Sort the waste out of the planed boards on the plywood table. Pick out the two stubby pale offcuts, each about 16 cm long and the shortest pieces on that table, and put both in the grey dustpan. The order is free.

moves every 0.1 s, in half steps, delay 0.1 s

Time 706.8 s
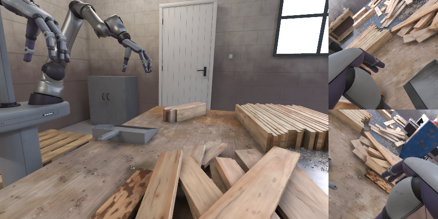C512 R418491377499600500596501473106t516488636i528615637m505616638r482616634 L464498476499600500404499528106t517512636i528385637m505384638r482384634

hold
Lt506497501i500496499m500499500
Lt532477502i502482492m500487498r500495499
Lt558441490i504466479m500471492r498480493
Lt553411467i505461470m500452477r497467483
Lt528420460i503475477m500458473r496466478
Lt502450471r498477481
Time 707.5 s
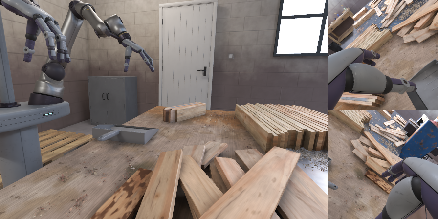C512 R418491377499600500596501473106t516488636i528615637m505616638r482616634 L464498476499600500404499528079t581441618i533347612m506343624r480357623

Lt497480486i501495493m500490488r498485483
Lt494490494
hold
Li500502502m500502503r500499499
L507506490499502502500i499507509m500508510r501505507
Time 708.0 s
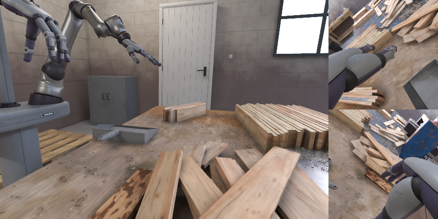C512 R418491377499600500596501473106t516488636i528615637m506616638r482616634 L464498476499600500404499528055t576404595i534339602m506327606r477336602

L517516475496504502500i498512514m500514515r501511513
L528526454494508501500i498513514m500514514r501510512
L537534441493510503500i498515513m500517515r501511510
L544540431492512504500i499504504m500508507r501513511
L546544427491512503500i499507505m500508506r501512509
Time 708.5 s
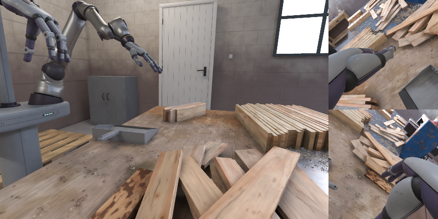C512 R418491377499600500596501472106t516488636i528615637m506616638r482616634 L470504465496600496406498534035t576404595i532357621m505347628r479351618

L547546426490510501500i500500499m500502501r500501501
L549544427490510501500t498498500i500503501m500505503r500504502
L548546424490510501500t495496499i499505503m500509505r501507504
L548546424489510498500t494495498i499507504m500508505r501507505
L548548424489508495500t502501500i500501501m500498499r500500501
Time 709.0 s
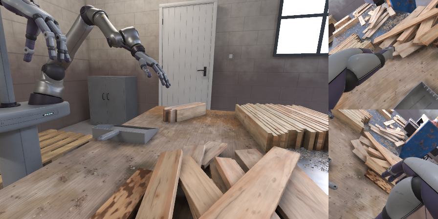C512 R418491377499600500596501472106t516488636i528615637m505616638r482616634 L482517444493599488410499543025t573401594i531362624m505357634r480362626

L550550425489508495500t504503501r500497498
L549550427488510492500r500498498
L548552424488510489500
L550554425488508489500
L551558424489508488500
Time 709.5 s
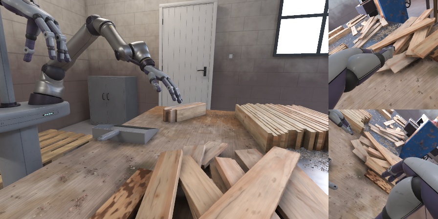C512 R418491377499600500596501473106t516488636i528615637m505616638r482616634 L494532423498598478414509551030t575403595i531362624m505353631r480361625

L549556427488508485500
L548554431488506485500
L548554431489504483500
L548558428488502482500
L543564432488500482500
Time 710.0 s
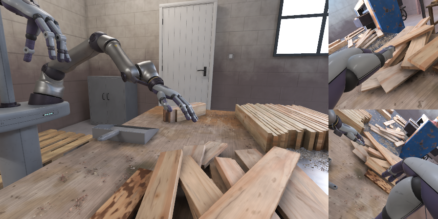C512 R418491377499600500596501472106t516488636i528615637m506616638r482616634 L506547403508595469420525554030t575403595i531362624m505353631r480361625

L536572447491498484500
L528566466495498489500
L518558481497498493500
L511540491
L507520497499498497500
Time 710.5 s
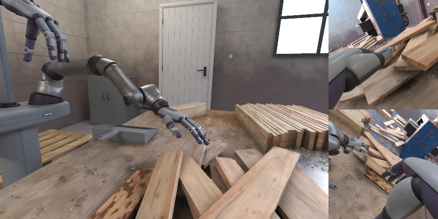C512 R418491377499600500596501473106t516488636i528615637m505616638r482616634 L513564392517592463422535552030t575403595i531362624m505353631r480361625

L504504501
hold
hold
L499514497
L499526494
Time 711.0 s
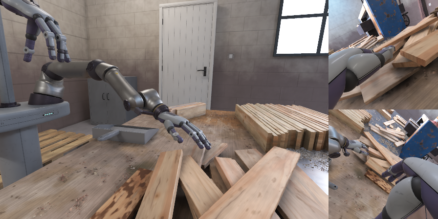C512 R418491377499600500596501473106t516488636i528615637m506616638r482616634 L513566391518591463422536551030t575403595i531362624m505353631r480361625

L498526496
L500516500
L499512502
L497508501
L492502502
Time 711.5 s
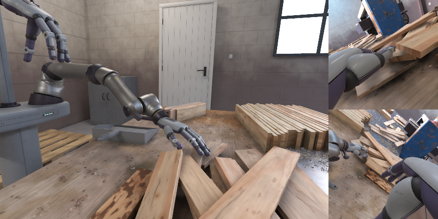C512 R418491377499600500596501473106t516488636i528615637m505616638r482616634 L513571391518591464422536551030t575403595i531362624m506353631r480361625

L486500503502500501500
L478500507505502503500
L469504513504504505500
L463506516504504505500
L459508518504504505500
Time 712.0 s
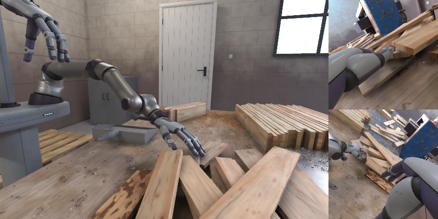C512 R418491377499600500596501473106t516488636i528615637m505616638r482616634 L507572393515592465422533553030t575403595i531362624m506353631r480361625

L456508519505504503500
L457510522
L458516520505500503500
L461522522507498504500
L461514522509498504500
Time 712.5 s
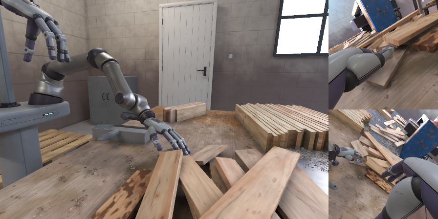C512 R418491377499600500596501473106t516488636i528615637m506616638r482616634 L496575399513594468422530556030t575403595i531361624m505352631r480361625

L461502527509500504500
L462498528507500504500
L464498529505498503500
L463500526506498502500
L462500528508498503500
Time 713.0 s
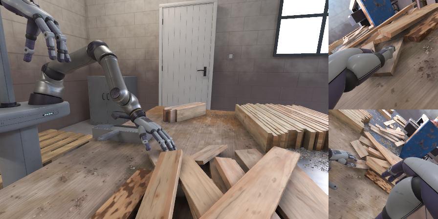C512 R418491377499600500596501473106t516488636i528615637m506616638r482616634 L486576406512596474421525556030t575403595i531361624m505352631r480361625

L462498528507498504500i500502501
L466496525506498506500
L482484512503498502500
L501470498
L508464491500492500500
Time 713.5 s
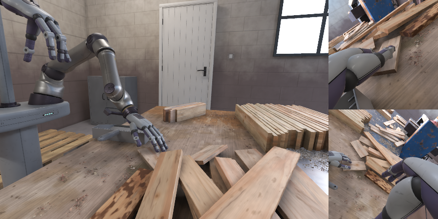C512 R418491377499600500596501473106t516488636i528615637m506616638r482616634 L478573411511597478419521555030t575403595i531362624m505352631r480361625

L511462488497486501500i500499500
L508470484496480499500
L511480481494476501500
L510486478497474505500
L512488479497474505500
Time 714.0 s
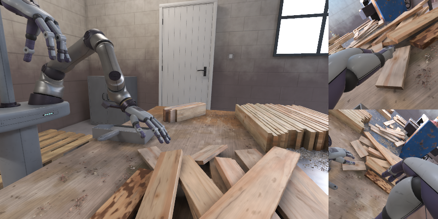C512 R418491377499600500596501472106t516488636i528615637m506616638r482616634 L481565407514596477411522540030t575403595i531361624m505352631r480361625

L510488478498474506500
L510488478500472507500
L509484475500470507500
L509486475500472507500
L511486476502472508500
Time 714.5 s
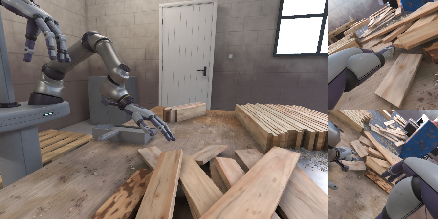C512 R418491377499600500596501472106t516488636i528615637m506616638r482616634 L484562401514597480403517515030t575403595i531361624m506352631r480361625

L511484476502472508500
L509484475499472509500
L510486478499472509500
L510486478498474506500
L510486478497476505500
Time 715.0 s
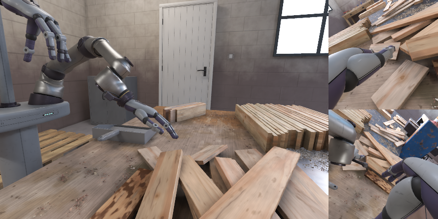C512 R418491377499600500596501473106t516488636i528615637m505616638r482616634 L487558395511598484401509488030t575403595i531361624m505352631r480361625

L508486481496478502500
L506488484494480501500
L503490485494486501500
L502492489494490501500
hold
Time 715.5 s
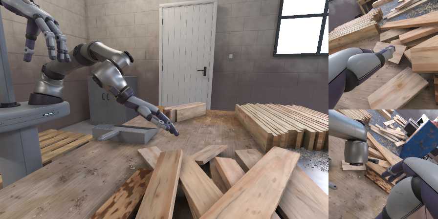C512 R418491377499600500596501473106t516488636i528615637m506616638r482616634 L488554390511598482405506471030t575403595i531361624m505352631r480361625

hold
hold
L502498501t502503502i500501500
Lt506525516i499507504m500505502r500502501
Lt493561536i498515509m500515506r501507504
Lt458589539i498517510m500521506r501513506
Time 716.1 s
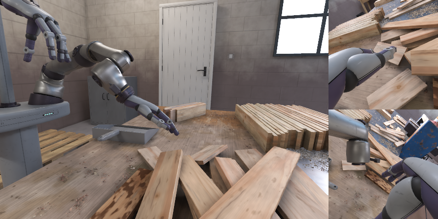C512 R418491377499600500596501473106t516488636i528615637m506616638r482616634 L489554390511598481405505470040t580417605i531366627m506356633r480362626

Lt441578525m500525504r502519507
Li499510505r501513505
Lt478525497r501510502
Lt489512497m500503500
hold
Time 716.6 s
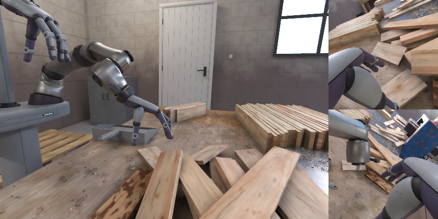C512 R418491377499600500596501473106t516488636i528615637m506616638r482616634 L489554390511598481405505470106t522509637i528384637m506383638r482383634

L499504504502498501500t496496500i499505501m500506500r501506500
L499512516503494502500t499494501r501506500
L501524527505492503500i499505501
L502534533507490504500t500496501i500501500m500499500
L501538527507492504500t500493501i500503501m500501500
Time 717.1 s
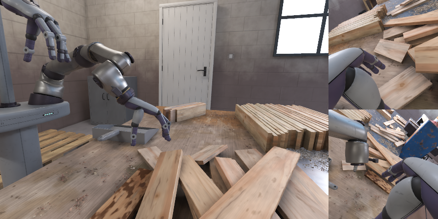C512 R418491377499600500596501473106t516488636i528615637m505616638r482616634 L489557394510598485406504465100t517506637i528390638m505389638r483390633

L501534517t500499500i500499500
L499524509t500496500i500502500m500502500
L499510502t500504499i500500499m500502500
Lm500501500
hold
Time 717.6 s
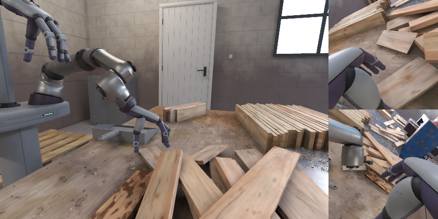C512 R418491377499600500596501473106t516488636i528615637m506616638r482616634 L489564397509599487407504463096t517503637i528392638m506391638r483390633

hold
L501502498
L499506497
L501510496
L501510496
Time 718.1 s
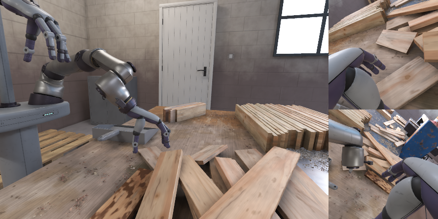C512 R418491377499600500596501473106t516488636i528615637m505616638r482616634 L489565397509599487407504463098t517506637i528391638m506391638r483390633

L499512497
L501510498
L501512498
L500512500
L500512500
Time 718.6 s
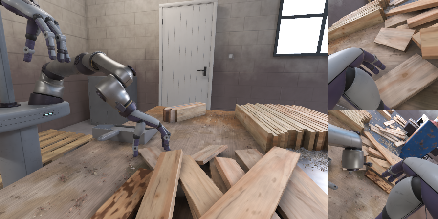C512 R418491377499600500596501473106t516488636i528615637m505616638r482616634 L489568396509599487407504463098t517506637i528391638m505391638r483390633

L500510500
L500510500
L500500500
hold
hold
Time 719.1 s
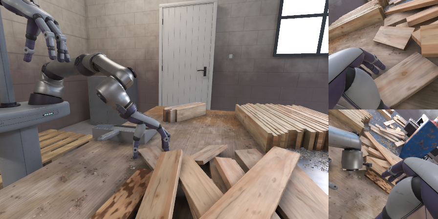C512 R418491377499600500596501473106t516488636i528615637m505616638r482616634 L489569396509599487407503463099t517506636i528391638m505391638r483390633

hold
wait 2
Lt500494500i500505500m500504500r500505500
Lt500489500i499510500m500509500r501511500
Lt500486500i499512500m500512500r501513500
Lt500486500i499512500m500512500r501513500
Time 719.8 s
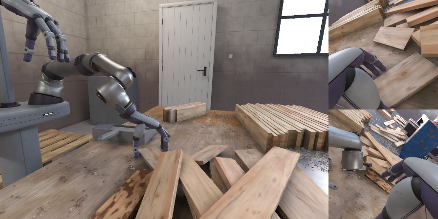C512 R418491377499600500596501473106t516488636i528615637m505616638r482616634 L489568396509599487407504463081t517497636i527401638m506399638r484400633

Lt500486500i499512500m500512500r501513500
Lt500498500i500501500m500512500r501511500
Lt500492500i500504500m500499499r500501500
Lt500481500i499508500m500500499
Lt501470498i499513500m500502499
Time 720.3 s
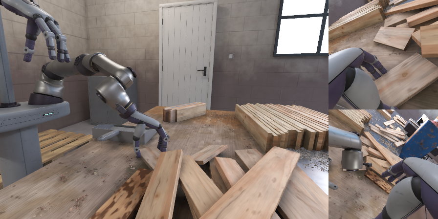C512 R418491377499600500596501473106t516488636i528615637m505616638r482616634 L489568396509599487407504463072t517494636i526405638m506406638r485409634

Lm500505499r500503500
Li499516499m500507499
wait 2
L484496513502500501500t501474497
L469486525
L460472524
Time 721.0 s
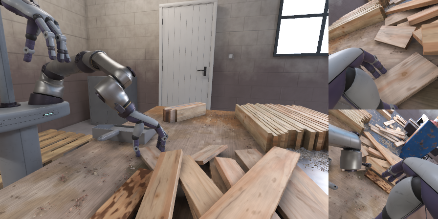C512 R418491377499600500596501473106t516488636i528615637m506616638r482616634 L485567399509599487407503463070t517491637i527405638m506406638r485408634

L456462519
L454458522500500500500t501474496i499512499m500510499r500504500
L455456528t499511502i500497501m500504501r500504500
L456454533
L474472524
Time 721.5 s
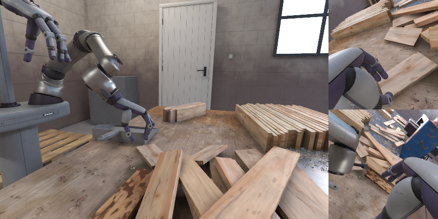C512 R418491377499600500596501473106t516488636i528615637m505616638r482616634 L474556406509599486407504463045t517477637i525417638m506415638r485414634

L492492509
hold
hold
L521506490
L544512477t500506500i501494500m500494500r499494500
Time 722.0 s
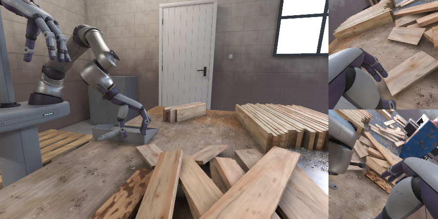C512 R418491377499600500596501472106t516488636i528615637m505616638r482616634 L474555406509599487407504463050t517482637i525416638m505415638r485414634

L560522468t500512500i501488500m500489500r499489500
L568528463498502499500t500516500i502484500m500484500r499484500
L555534472t500517500i502483500m500483500r499484500
L537532481t500513500i501487500m500487500r499487500
L519520489
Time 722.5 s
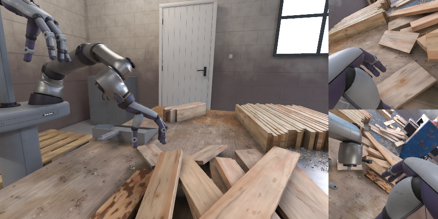C512 R418491377499600500596501472106t516488636i528615637m506616638r482616634 L488563399508599487407503464093t516503637i528394639m505394638r483394634

hold
hold
L500500500500500500500
hold
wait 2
L499504497
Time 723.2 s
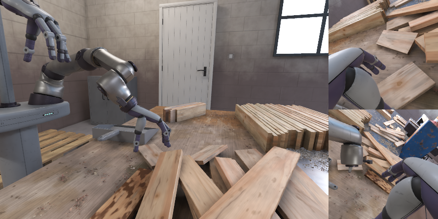C512 R418491377499600500596501473106t516488636i528615637m505616638r482616634 L489564398509599487407503464098t516506637i528391638m505391638r483391634

L501508496
L501510496
L501510496
L499512497
L500512500
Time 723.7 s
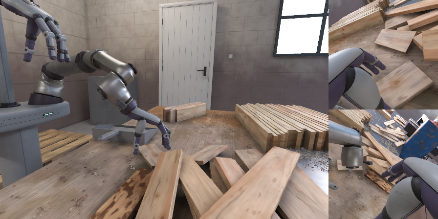C512 R418491377499600500596501473106t516488636i528615637m505616638r482616634 L489566397509599487407503464098t516506637i528391638m506391638r483391634

L500510500
L500510500
L500512500
L500512500
L500512500
